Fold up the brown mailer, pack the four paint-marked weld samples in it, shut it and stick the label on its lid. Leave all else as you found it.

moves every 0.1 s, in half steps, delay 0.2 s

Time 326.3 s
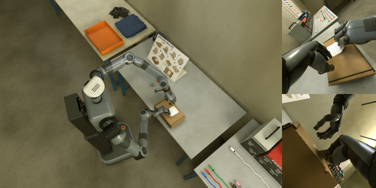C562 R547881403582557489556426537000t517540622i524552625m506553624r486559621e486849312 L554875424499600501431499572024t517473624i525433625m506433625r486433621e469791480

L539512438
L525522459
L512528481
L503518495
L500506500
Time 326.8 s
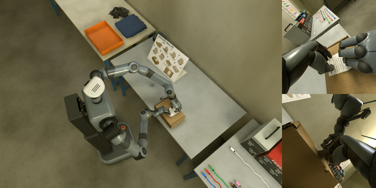C562 R547882403581558489557427537000t517540622i524552625m506553624r486559621e486849312 L563879410499600501431499572024t517473624i525433625m506433625r486433621e476799466

hold
hold
hold
hold
hold
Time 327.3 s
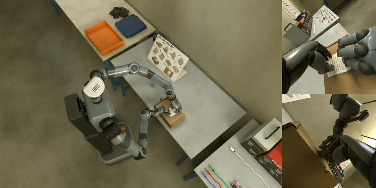C562 R547882403581557489557427537000t517540622i524552625m506553624r486559621e486849312 L563880410499600501431499572024t517473624i525433625m506433625r486433621e476799466

L500498498
hold
L498500499
hold
L500500500
L502504501
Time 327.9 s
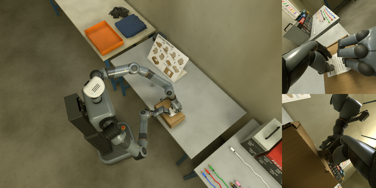C562 R547882403581557489557427537000t517540622i524551625m506554624r486559621e486849312 L563880410499600501431499572024t517473624i525433625m506433625r486433621e476799466

L502512501
L505516503
L505516505
L500512500
L488510494
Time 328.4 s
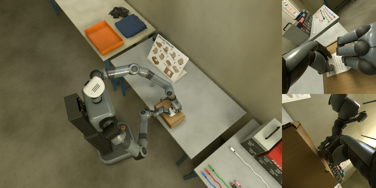C562 R547882403581557489557427537000t517540622i524552625m506553624r486559621e486849312 L564882410499600501431499572023t517473624i525433625m506434624r486433621e476802464

R500500500 L481510490t499500500
L478508487
L481512488m500499501
L486516491t502501500i500501500
L488518494
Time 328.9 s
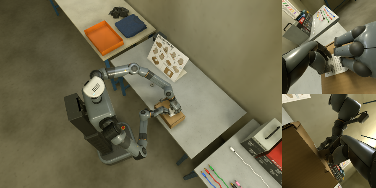C562 R547882403581558489557427537000t517540623i524551625m506553624r486559621e486849312 L561883409500600501431500572023t515473623i525433625m506434624r486433621e476800466

Lt504501500
hold
Lm500500499
Lt504501501i500500501
Rt501507497i500495498m500498499r500502500 L491518496
R500496500t500501500i500501500m500499500r500499500 Li500499500
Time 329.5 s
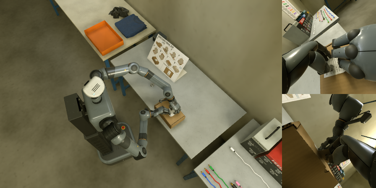C562 R547882403581558489557427537000t517540623i524551624m506553624r486559621e486849312 L561883409501600500430500572023t516473623i525434624m506433624r486433621e476800466

Rt500499500m500501500r500501500 Lm500500501
R500496498t500499500i500502500m500502500r500501500
R497496497t500498500i500502500m500503500r500503500
R495498495t499498499i500503500m500504500r500504500 Lt504502501
R490498492t499495499i501509500m500506500r500505500
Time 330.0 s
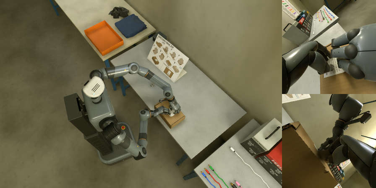C562 R547881403581557489557427537000t517537623i524553624m506555624r486561621e486849312 L561883409500600501431500572022t516472623i525433624m506433625r486433621e476800466

R488498491t498494499r500502500
R488498491t498495500r500499500
R488500491t498497500m500502500 Lm500499500
R490500492r500498500 Lt500502500
R493500496t496499500 Lt499502500
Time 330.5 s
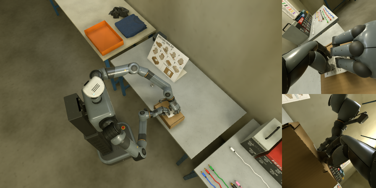C562 R545881401581557490557426537016t518529623i525562624m506561624r486564621e485849310 L560883408499600501431499572023t520473624i525433625m506434625r486433621e476799466

Lt498502500
Lt497501500m500498500
Rt496500499 Lt496501500
R495498495
R489496490t496501499 Lt497498500i500501500m500501500
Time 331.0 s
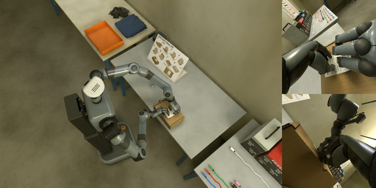C562 R544881401581557490557426537017t518528624i525562624m506562624r486562621e484849310 L560883408499600501431499572024t520474623i525433624m506433624r486433621e476799466

R483496488t496501500 Lt498492499i500504499m500502500
R478496487 Lt499486497i499507498m500504499
R478496487t495500500
R480498486 L499516502t499493498
R483498490 Lt499501500i500498501m500499501
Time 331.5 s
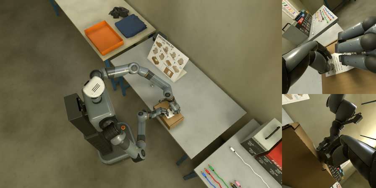C562 R541880399581557490557426537016t517529624i525562624m506562624r486562621e483849307 L560883408499600501431499572012t519466622i525439623m506436623r486433621e476800466

R490500494t496501499 Lt498506502i500496502m500497502
Lt498507502i500494502m500496502
Lt498508502
Lt499509502i501493502
R495498495 Lm500496502
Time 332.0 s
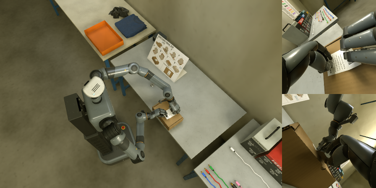C562 R539880397581557490557426537015t516530624i525562624m506562624r486562621e482849306 L560883408500600500431500572006t518462621i525441622m506438622r486434621e476800466

R492498494t502500500e503494495 Lt499508502m500496502
R492498494t504501500
R492498494
R495500495
R497500497
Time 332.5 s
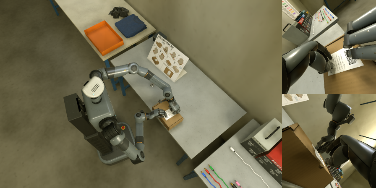C562 R537879396581557489557426537015t516531623i525562624m506562624r486562621e482848305 L560883408500600500431500572011t518466621i525439623m506437623r486434621e476800466

Li500495502
Lt499506502
R504502501
Lt499506502
hold
R504504501
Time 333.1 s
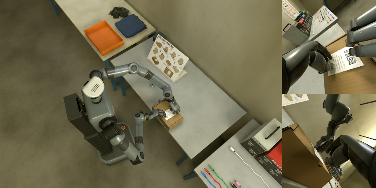C562 R536879395581557489557426537014t517531623i525562624m506562624r486562621e482848304 L560883408500600500431500572012t518467622i525439624m506436623r486434621e476800466

R507504503
hold
hold
hold
Re483510498
Re452530497
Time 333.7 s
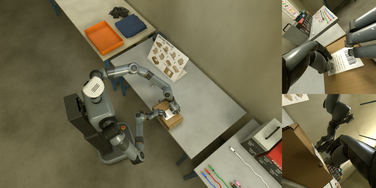C562 R536879396581557489557426537014t517531623i525562624m506562624r486562621e482848304 L560883408500600500431500572013t518467622i525439624m506436623r486434621e476800466

Re428542498
R500502500e417544503
Re414542510
Re413538516
Re411534523
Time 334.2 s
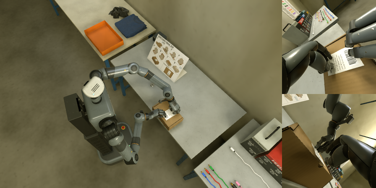C562 R536879396581558489557427537014t517531623i525562624m506562624r486562621e464858305 L560883408500600500431500572013t518467622i525439624m506436623r486434621e476800466

Re411528531
R502504500e412524537
Re413520543
Re417514550
Re422508555
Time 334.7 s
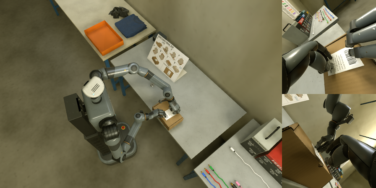C562 R536879396581557489557426537014t517531623i525562624m506562624r486562621e440866314 L560883408500600500431500572013t518467622i525439624m506436623r486434621e476800466

R503498493498500500500t500495500i500505500m500505500r500505500e433500546 L498516500
R503480470t500489500i501511500m500511500r499510500e450494514 L498512499
R507464449502498501500t500485500i501515500m500515500r499512500e469488481 L496510493
R516464437507494503500t500483500i502517500m500516500r499515500e482486459 L491508488t499504501i500497501m500500501r501507500
R525472433509488504500t500486500i501514500m500514500r499512500e494484448 L484506483
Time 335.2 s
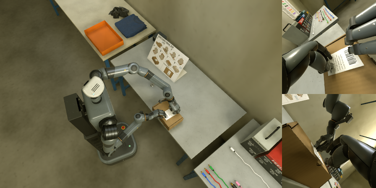C562 R536876392581557489557427537029t517524623i526569624m506570624r485569621e423865321 L560883408500600500431500572014t518467622i525438624m506436623r486434621e476799466

R537478428514482507500r499511500 L476508483
R544484424516480509500 L474508484
R546486424518478508500 L472508484
R547486421518478508500 L474508484
R549486421518478508500 L474506485
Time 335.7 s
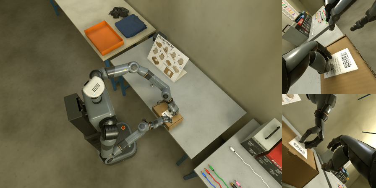C562 R545869373578562508556426537061t517508623i527586625m506586624r484586621e425860305 L555883404500600501431500572017t516470623i525436624m506436624r486440621e476795467

R548488423519478510500 L474506485
R545490428517478510500 L476508487
R543488430516478509500 L476508487
R534492445513484505500 L474508484
R522496464509490504500 L471508482
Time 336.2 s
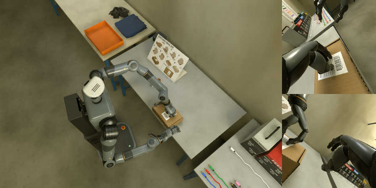C562 R557866354568565535554424536062t517508623i527586625m506586624r484586621e432859300 L550883400500600500431500572018t516471623i525436625m506436624r486440621e476791467

R510498483 L467508481
L469510483
L479508488
hold
hold
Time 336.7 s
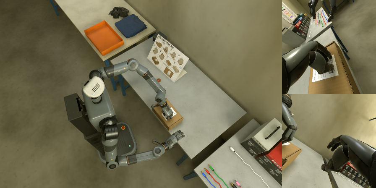C562 R561865347564564543554423535062t517508623i527586625m506586624r484586621e435858299 L543883396500600501431500572018t516471623i525436625m506436624r486440621e476786465

hold
hold
R500500500
R498500499
hold
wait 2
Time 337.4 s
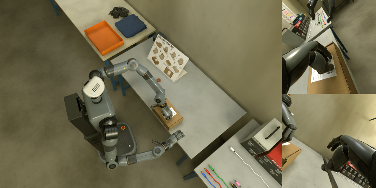C562 R561865347564564542554423536062t517508623i527586625m506586624r484586621e434858299 L543883395500600501431500572018t516471623i525436625m506436624r486440621e476786465

L496508501
L497508505t501503500i500496500m500496500r500495500
L497508507t501508500i501492500m500491500r499488500
L502506508t501511500i501490500m500490500
L514506515t500511501i501490501m500490501r499490500
L527504520t500508500i501492500m500493501r499494500
L534504523t500505500i501494500m500494501
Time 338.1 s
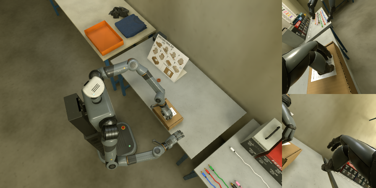C562 R561865347564564542554423535062t517508623i527586625m506586624r484586621e434858299 L543883396500600501431500573032t517478623i526429624m506429624r485430621e476788467

L536504522i500495500
L536504524t500499500i500500501
L536506524i500502501m500497502
L538506524i500503500m500498502
L536506524t500498500
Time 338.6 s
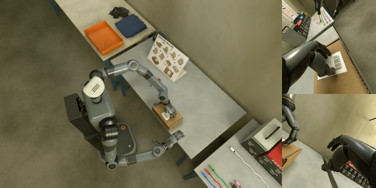C562 R561865347564564542554423535062t517508623i527586625m506586624r484586621e434858299 L552883402500600500431500573044t517483623i526422625m506424624r485425621e476794467

L539506526t500491499i500505499m500501500
L536508524t500499500i500501500m500500501
L523508517i500499500
Lt500504501
Lt500503501
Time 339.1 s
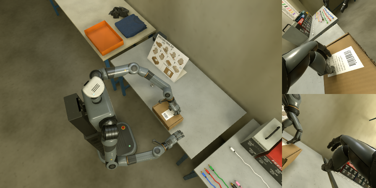C562 R561865347564564542554423535062t517508623i527586625m506586624r484586621e434858299 L561883408500600500431500573035t517478623i526427624m506427623r485425621e476800465

Lt500503500m500497501
L501502504t500506500i500498500m500494501r500498500
L501478506t499513500i501492500m500487501r499492500
L496450509500498500500t499515500i501487500m500483501r499489500
L477440524500492500500t500509500i501491500m500490500
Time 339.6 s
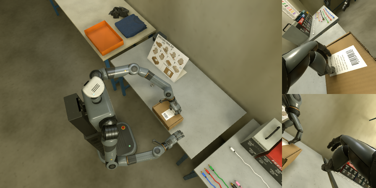C562 R561865347564564542554423535062t517508623i527586625m506586624r484586621e434858299 L561882408499600501431499572043t517483623i526424625m506424624r485424621e476799465

L456446541500486500500t500503500i500496500m500498500
L442456559500480500500t500499500e464424564
L434462569500476502500m500503500e454418560
L430466572500476502500t500499500i500501500e450414549
Re499502506 L430466570500476502500
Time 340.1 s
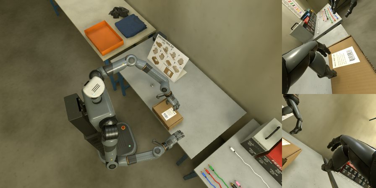C562 R561865347564564543554423535062t517508623i527586625m506586624r484586621e434859299 L552869418500600501423500563064t517493623i527413625m506412625r484414621e468778480

L428466570500476502500
L428466570500476502500
L430468570500476502500
L435470566500478502500e441426501
L460482542500486502500
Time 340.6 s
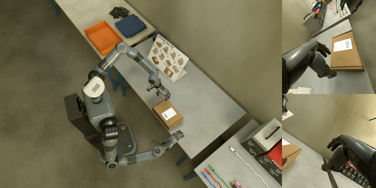C562 R561865347564564542554423535062t517508623i527586625m506586624r484586621e434859300 L533859437500600500410500544062t517493623i527414625m506414625r484414621e452756487

L488494517
hold
hold
L500500500
R498498500
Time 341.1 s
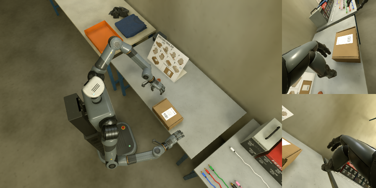C562 R561865347564564542554423535062t517508623i527586625m506586624r484586621e434859300 L526856444500600500407500537062t517493623i527414625m506414625r484414621e447750487

hold
hold
hold
hold
hold
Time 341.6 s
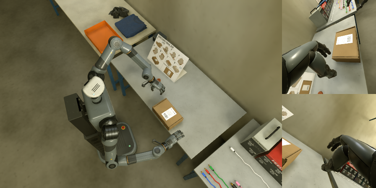C562 R561865347564564542554423535062t517508623i527586625m506586624r484586621e434859300 L525856444499600500407499537062t517493623i527414625m506414625r484414621e447750487

hold
hold
hold
hold
hold
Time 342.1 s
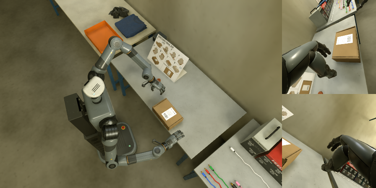C562 R561865347564564542554423535062t517508623i527586625m506586624r484586621e434859300 L526856444499600500407499537062t517493623i527414625m506414625r484414621e447750487

hold
hold
hold
hold
hold
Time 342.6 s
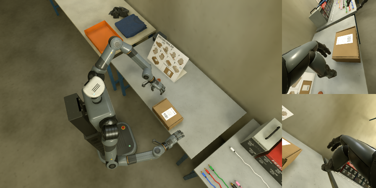C562 R561865347564564542554423535062t517508623i527586625m506586624r484586621e434859300 L526856444499600500407499537062t517493623i527414625m506414625r484414621e447750487

done
